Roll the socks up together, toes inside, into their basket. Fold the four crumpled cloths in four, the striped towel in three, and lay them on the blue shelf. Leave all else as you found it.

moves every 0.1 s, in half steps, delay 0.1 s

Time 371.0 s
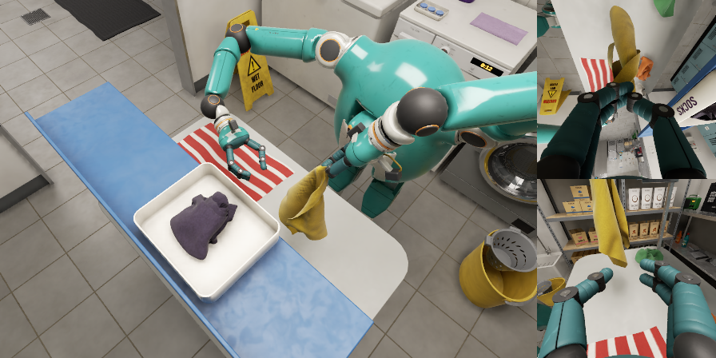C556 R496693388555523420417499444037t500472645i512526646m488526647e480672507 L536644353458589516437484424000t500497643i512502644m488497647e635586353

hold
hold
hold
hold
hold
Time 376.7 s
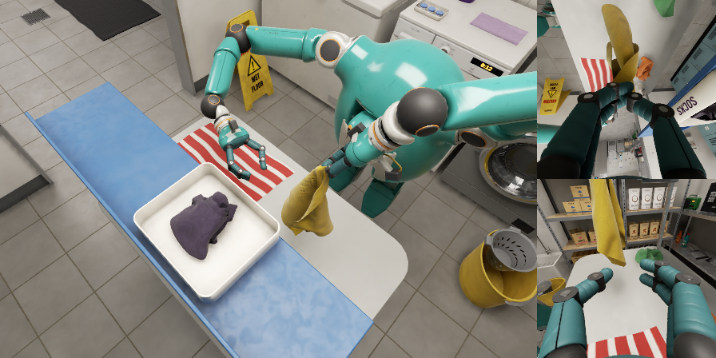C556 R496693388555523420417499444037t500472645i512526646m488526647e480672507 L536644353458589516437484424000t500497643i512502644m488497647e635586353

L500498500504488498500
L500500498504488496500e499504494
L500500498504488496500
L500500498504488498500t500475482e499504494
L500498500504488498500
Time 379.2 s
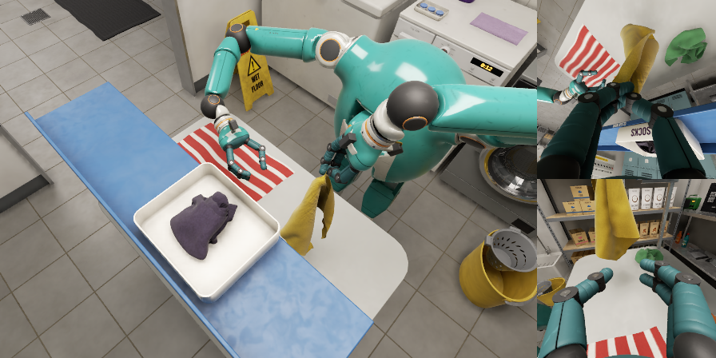C556 R496693388555523420417499444037t500472645i512526646m488526647e480672507 L536642351466593514505516401000t500495642i512502643m488498647e630594343

L500500498508478495500
L500496498508478495500
R500500502 L500500498507476493500t500478483
L498502498507476493500
L498500498508476495500e494502499
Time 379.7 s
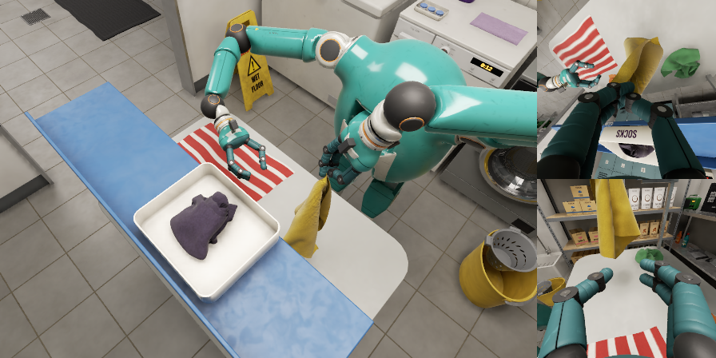C556 R496693388555523420417499444037t500472645i512526646m488526647e480672507 L536642350468594514527523406000t500495642i512503643m488498647e628594343

L500500498506476495500m500525485e495508492
L502500496506476495500
L500500498508476495500
L498498498508476495500
L498500498505478493500
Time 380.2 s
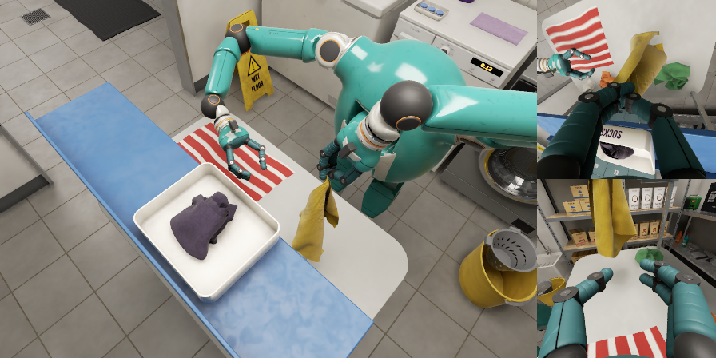C556 R496693388555523420417499444037t500472645i512526646m488526647e480672507 L535643349470594513548527416000t500495642i512503643m488499647e627595343

L500500500505478493500
L500500500506478495500
L500500498506478495500
L500500496506478495500
L498500498506480495500
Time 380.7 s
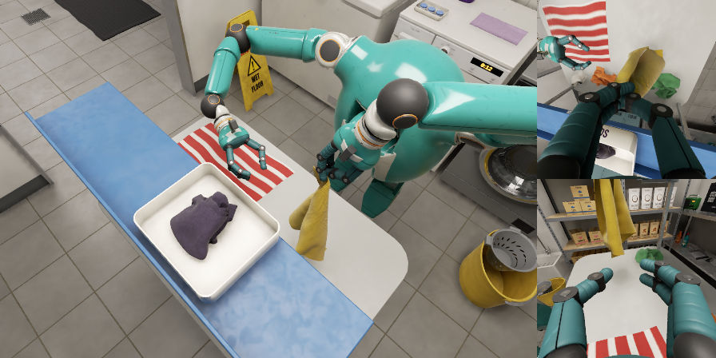C556 R496693388555523420417499444037t500472645i512526646m488526647e480672507 L535643349472595512566528430000t500495642i512503643m488499647e626593345

L498500500506482495500
L500500500506482495500
L500500498506480495500
L500500498506482495500
L500500498506482495500
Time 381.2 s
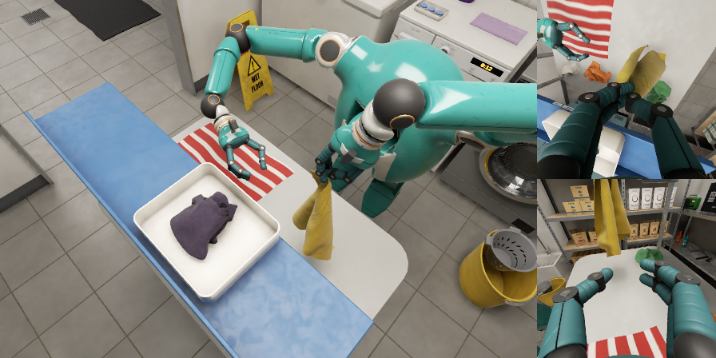C556 R496693388555523420417499444037t500472645i512526646m488526647e480672507 L535643348474596512579528445000t500494642i512503643m488499647e624592347

L500498498506484497500
L500498498504484498500
L500500498504484496500
L498502500504484496500
L498500500504486498500
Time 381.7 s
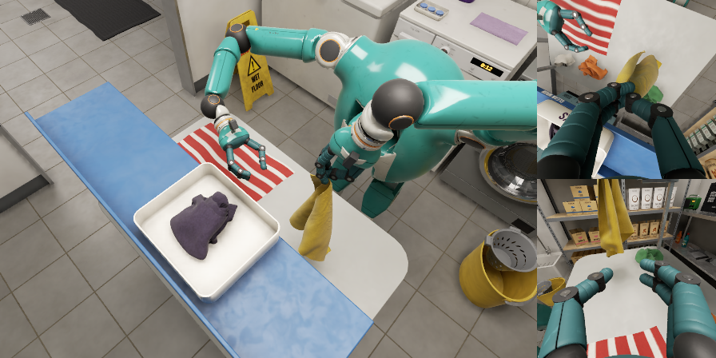C556 R496693388555523420417499444037t500472645i512526646m488526647e480672507 L535642348476596512587527459000t500494642i512503643m488499647e623592348

L500500498504486498500
L500500498504486498500
L500500500504488498500
L500500500504488498500
L500500498504488496500
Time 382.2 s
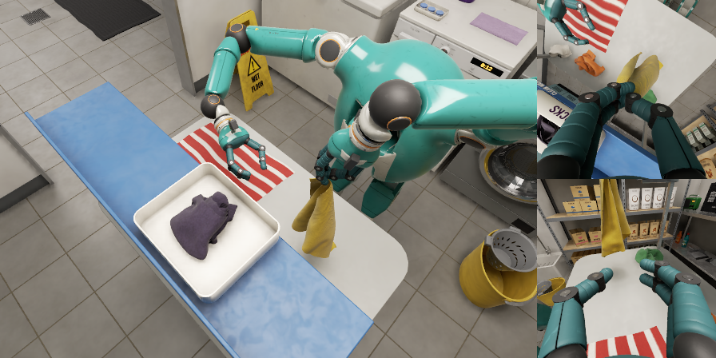C556 R496693388555523420417499444037t500472645i512526646m488526647e480672507 L535643348477596512592526471000t500494642i512503643m488499647e622591349

L500500498504488496500
L500500500504488498500
L500498500504488498500
hold
hold
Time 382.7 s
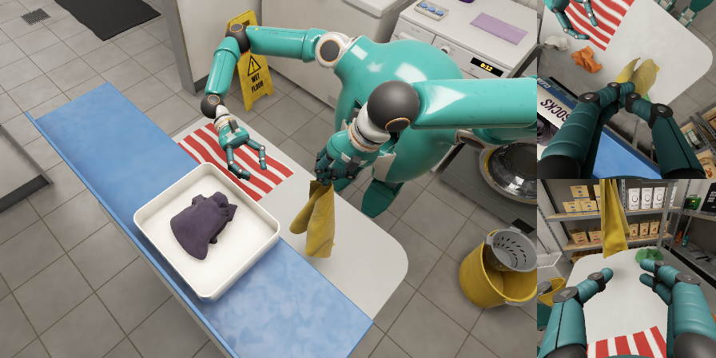C556 R496693388555523420417499444037t500472645i512526646m488526647e480672507 L535642348478597513596524483000t500494642i512503643m488499647e621591350

hold
hold
hold
hold
hold
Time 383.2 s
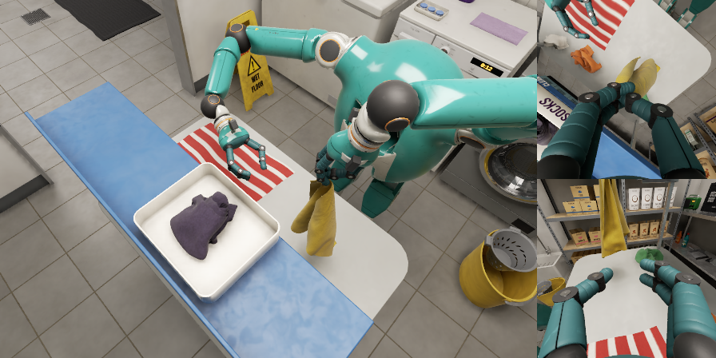C556 R496693388555523420417499444037t500472645i512526646m488526647e480672507 L535642347479597513596524483000t500494642i512503643m488499647e621591350

hold
hold
hold
hold
hold
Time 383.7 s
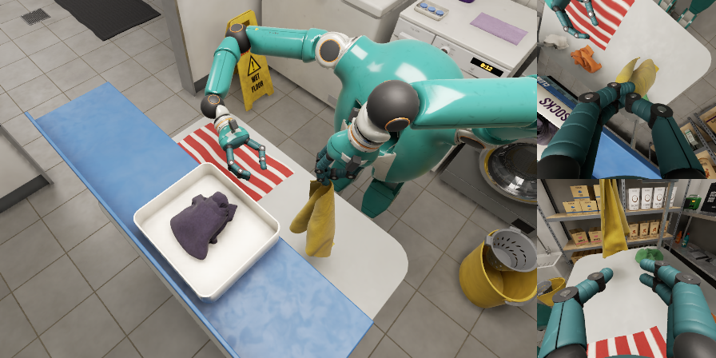C556 R496693388555523420417499444037t500472645i512526646m488526647e480672507 L535642347479597513596524483000t500494642i512503643m488499647e621591350

hold
hold
hold
hold
hold
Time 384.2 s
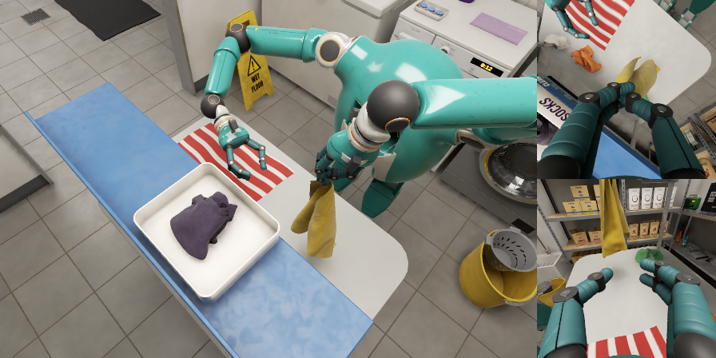C556 R496693388555523420417499444037t500472645i512526646m488526647e480672507 L535642347478597513596524483000t500494642i512503643m488499647e621591350

hold
hold
hold
hold
hold
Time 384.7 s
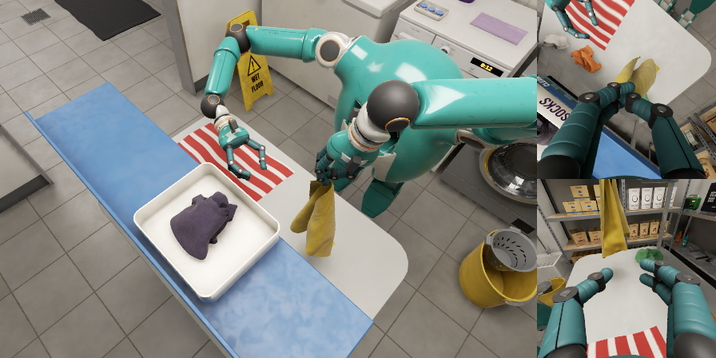C556 R496693388555523420417499444037t500472645i512526646m488526647e480672507 L535642347478597513596524483000t500494642i512503643m488499647e621591350

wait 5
R502500500500502500500
R517502504498506500500e508508515
R531502507498512500500e513512529
R537502508498516498500e516510532 L500500500
R539502506498518498500e513506531
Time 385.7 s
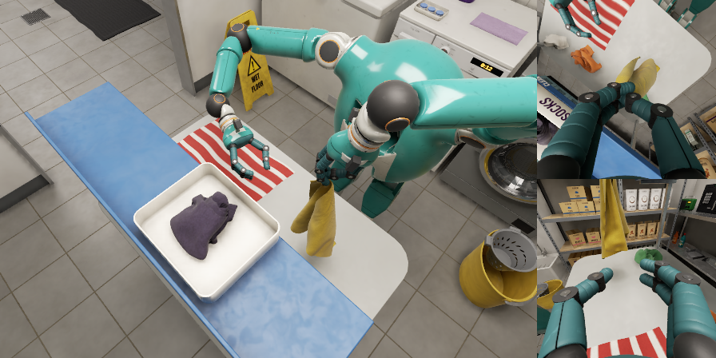C556 R499693388551522417415499447037t500472645i512526646m488526647e481673510 L535642347478597513596524483000t500494642i512503643m488499647e621591350

R539504504496520498500e513504527
R540506502496522498500e510500521
R544504499496524500500e503486512
R548506499498524500500
R546504495496522498500
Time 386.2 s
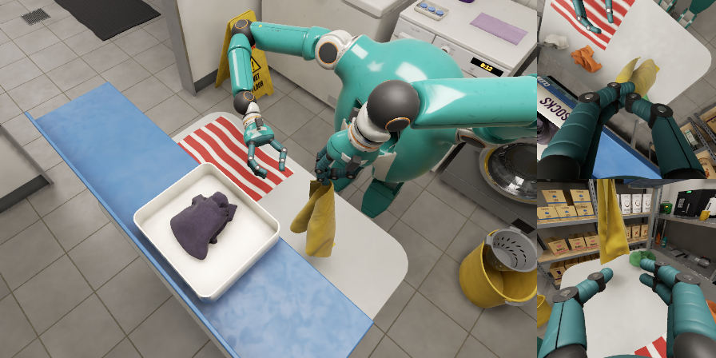C556 R510694389534519408406498465037t500472645i512526646m488526647e484673516 L535642347478597513596524483000t500494642i512503643m488499647e621591350

R539502492494522499500 L500498500
R531506493498522498500
R518504496500514500500
R506504497500506500500
hold
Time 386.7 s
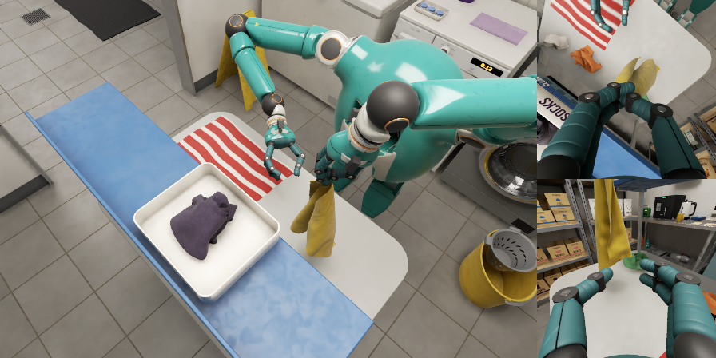C556 R519695387516516403401498483037t500472645i512526646m488526647e480665509 L535643347479597513596524483000t500494642i512503643m488499647e621591350

R498500500
hold
hold
R501502490500502500500 L496500496
R502504482500506500500 L491500491
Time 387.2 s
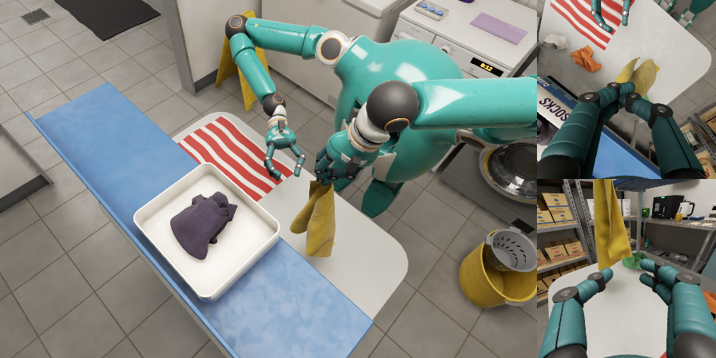C556 R519695387516515402401498484037t500472645i512526646m488526647e480665509 L535643347479597513596524483000t500494642i512503643m488499647e621591350

R505506473500508500500 L489500487
R505506471500508500500 L489500487
R504506467498510500500 L487500487
R506508463498512498500 L484500484
R508510461498512498500 L482500482
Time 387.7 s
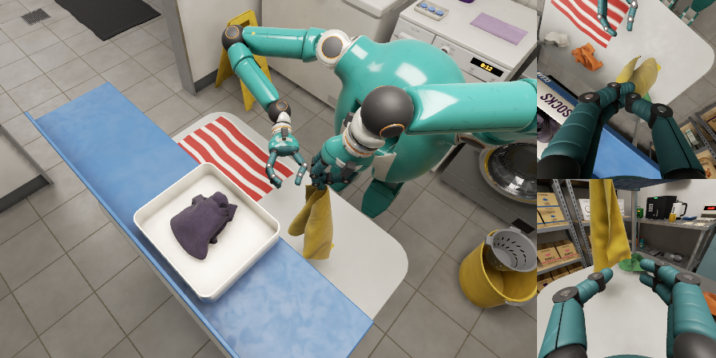C556 R519696380509514401400498491037t500472645i512526646m488526647e477670500 L532642344479597513596523483000t500494642i512503643m488499647e618592349

R508510459500512500500 L482500482
R508508459500512500500 L482500482
R508506461498512498500 L484500482
R504508465498512498500 L486500485
R505508471500510500500 L487498487
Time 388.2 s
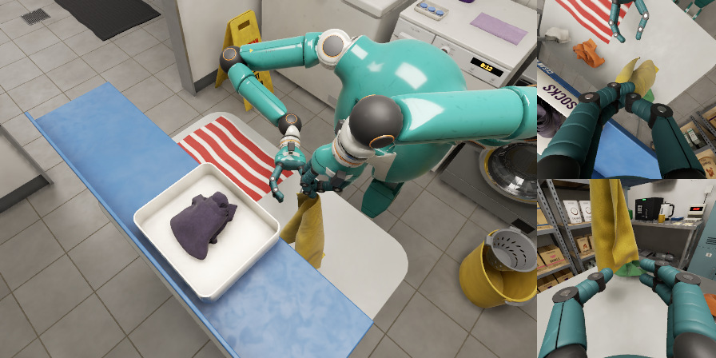C556 R521698369498513401400499502037t500472645i512526646m488526647e476679484 L527643339479597513596523483000t500494642i512503643m488499647e612595349

R505506475500508500500 L489500489
R504504479498508500500 L491500491
R503502488 L495500494
hold
L500500500
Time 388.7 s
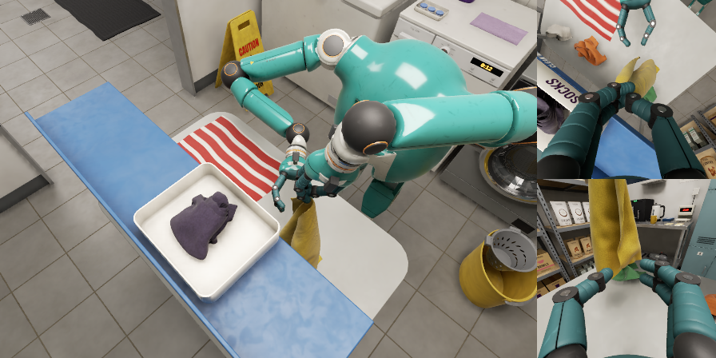C556 R522700363490512401400499510037t500472645i512526646m488526647e478684475 L524642337479597513596523483000t500494642i512503643m488499647e608597349

hold
hold
hold
hold
hold
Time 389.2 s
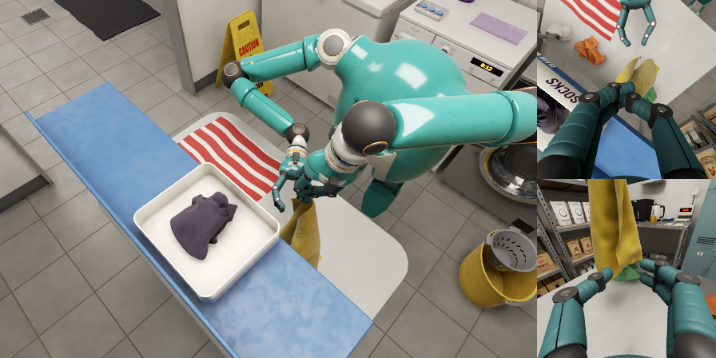C556 R522700363490512401400499510037t500472645i512526646m488526647e478684475 L524642337479597513596523483000t500494642i512503643m488499647e608597349

hold
hold
hold
hold
hold
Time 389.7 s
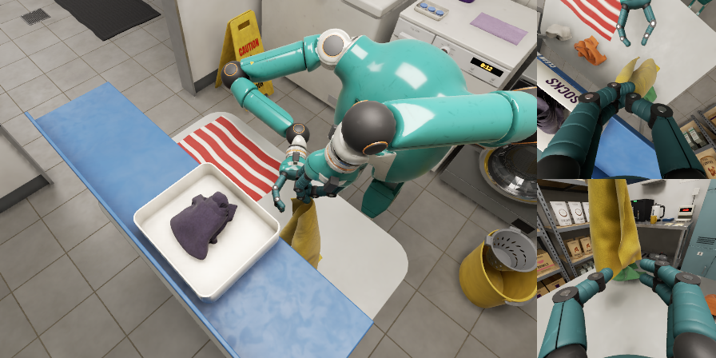C556 R522700363490512401400499510037t500472645i512526646m488526647e478684475 L524642337479597513596523483000t500494642i512503643m488499647e608597349

hold
hold
hold
hold
hold
R499500490
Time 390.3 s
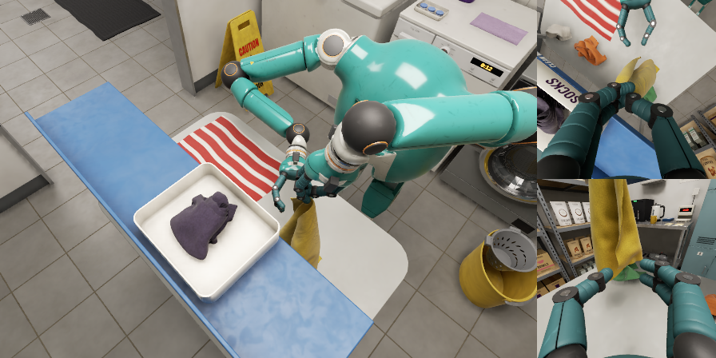C556 R522700363490512401400499510037t500472645i512526646m488526647e478684475 L524642337479597513596523483000t500494642i512503643m488499647e608597349

R500502482
R501504474
R501506470
R500506468
R500506466
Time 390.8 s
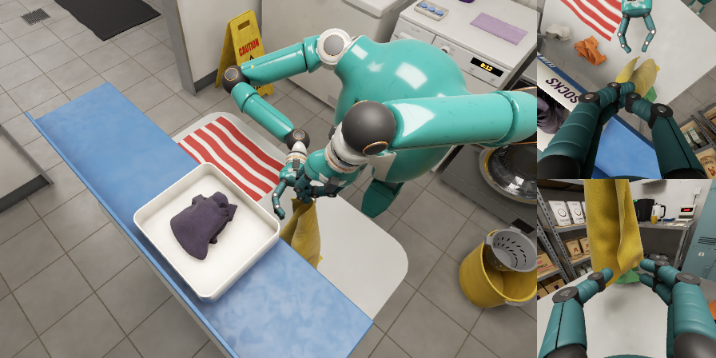C556 R522701357490512401400499510037t500472645i512526646m488526647e478685471 L524642337479597513596523483000t500494642i512503643m488499647e608597349

R500506468
R501506470
R501504474
R500502480
R501502490
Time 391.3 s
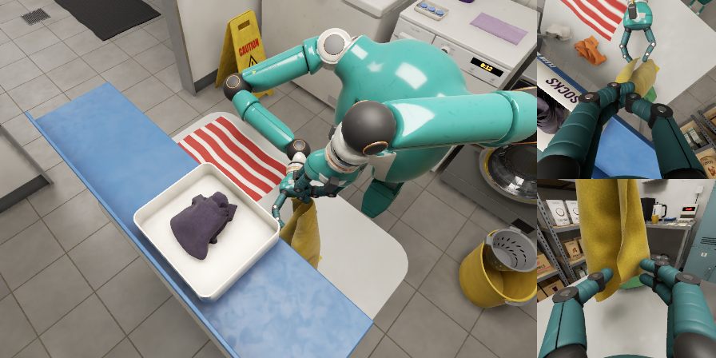C556 R522702349490512401400499510037t500472645i512526646m488526647e480687464 L524642337479597513596523483000t500494642i512503643m488499647e608597349

R500500496
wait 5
Rt500502500i500498500m500498500
Rt500505500i500496500m500495500
Ri500496500
Rt500504500i500496500m500495500
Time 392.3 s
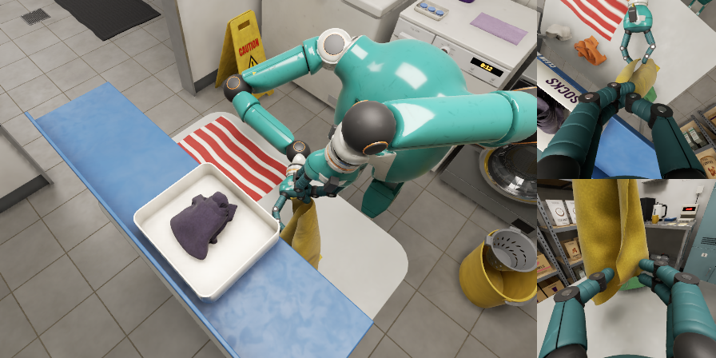C556 R521702348490512401400499510031t500475645i512524646m488523647e480687462 L524642337479597513596523483000t500494642i512503643m488499647e608597349

Rt500504500i500496500m500495500
Rt500504500i500496500m500495500
Rt500504500i500496500m500495500
Rt500504500i500496500m500495500
Rt500504500i500496500m500495500
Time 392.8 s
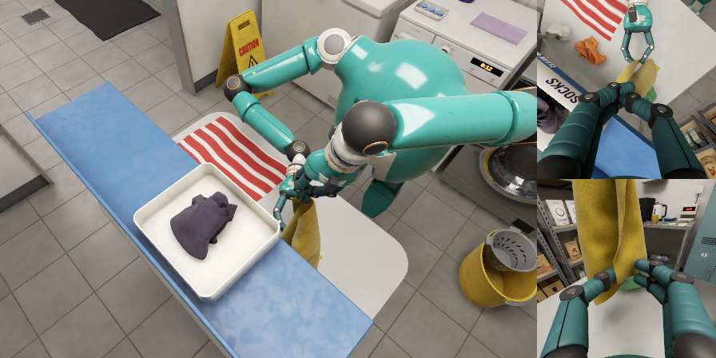C556 R521702348490512401400499510019t500481645i512519646m488517647e480687462 L524642337479597513596523483000t500494642i512503643m488499647e608597349

Rt500504500i500496500m500495500
Rt500504500i500496500m500495500
Rt500504500i500496500m500495500
Rt500504500i500496500m500495500
Rt500504500i500496500m500495500
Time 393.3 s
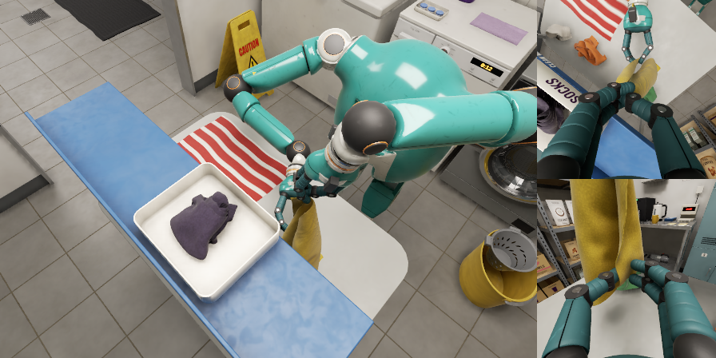C556 R521702348490512401400499510007t500487645i512513646m488510647e480687462 L524642337479597513596523483000t500494642i512503643m488499647e608597349

Rt500504500i500495500m500495500
Rt500504500i500495500m500495500
Rt500504500i500495500m500495500
Rt500504500i500495500m500495500
Rt500505500i500495500
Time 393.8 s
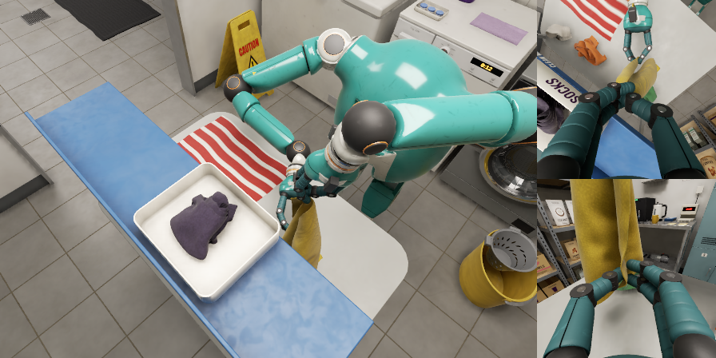C556 R521702348490512401400499510000t500491646i512507647m488505648e480687462 L524642337479597513596523483000t500494642i512503643m488499647e608597349

Rt500506500i500494500
Rt500505498i500496498m500494497
Rt500517491i500486493m500484492
Rt500528482i500477487m500476486
Rt500533477i500473484m500472483
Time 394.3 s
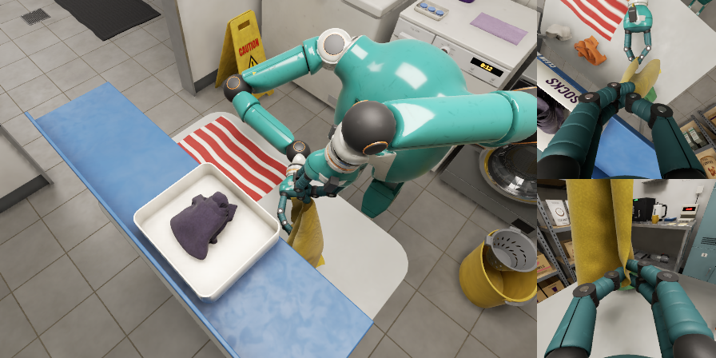C556 R521702348490512401400499510000t500494646i512505647m488503647e480687462 L524642337479597513596523483000t500494642i512503643m488499647e608597349

Rt500532478i500474485
hold
Rt500530479m500476485
hold
hold
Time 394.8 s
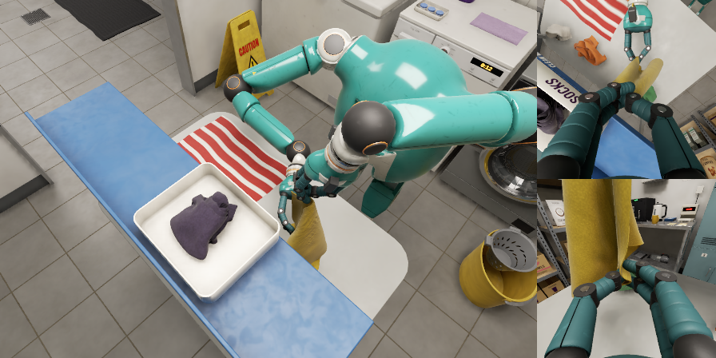C556 R521702348490512401400499510000t500495645i512502646m488500646e480687462 L524643337479597513596523483000t500494642i512503643m488499647e608597349

hold
hold
hold
hold
hold
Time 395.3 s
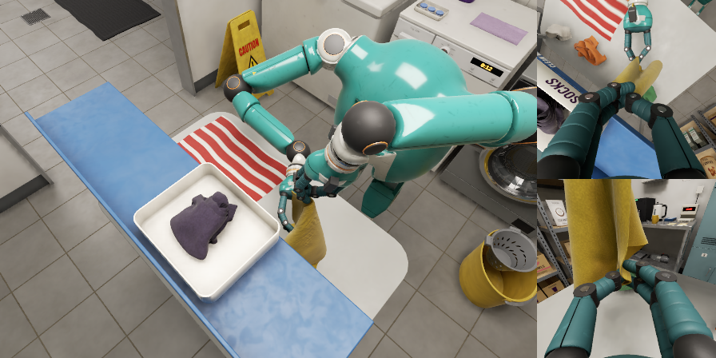C556 R521702348490512401400499510000t500495645i512502646m488500646e480687462 L524643337479597513596523483000t500494642i512503643m488499647e608597349

hold
hold
hold
hold
hold
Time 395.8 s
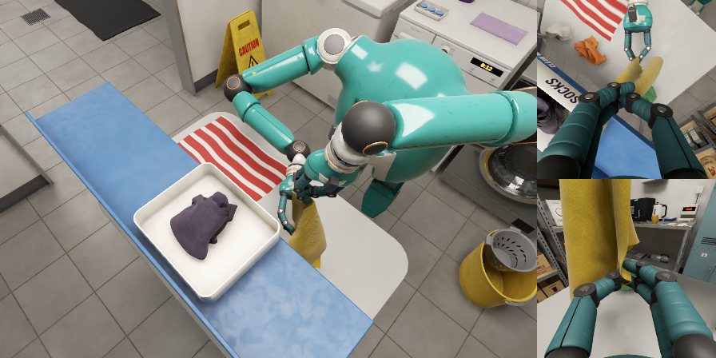C556 R521702348490512401400499510000t500495645i512502646m488500646e480687462 L524643337479597513596523483000t500494642i512503643m488499647e608597349

hold
hold
hold
hold
hold
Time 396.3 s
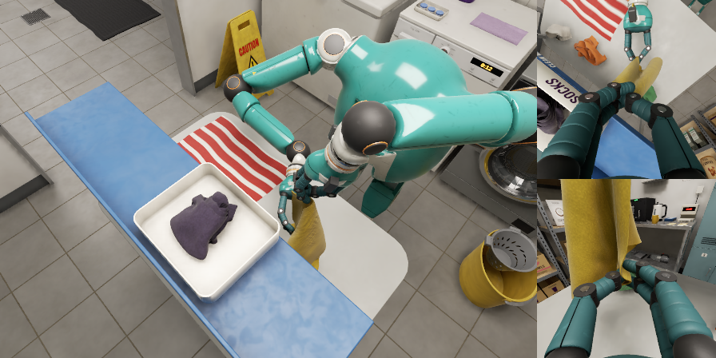C556 R521702348490512401400499510000t500495645i512502646m488500646e480687462 L524643337479597513596523483000t500494642i512503643m488499647e608597349

hold
hold
hold
hold
hold
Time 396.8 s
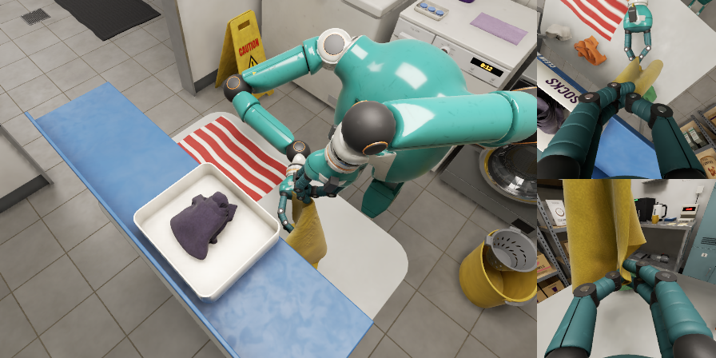C556 R521702348490512401400499510000t500495645i512502646m488500646e480687462 L524643337479597513596523483000t500494642i512503643m488499647e608597349

hold
hold
hold
hold
hold
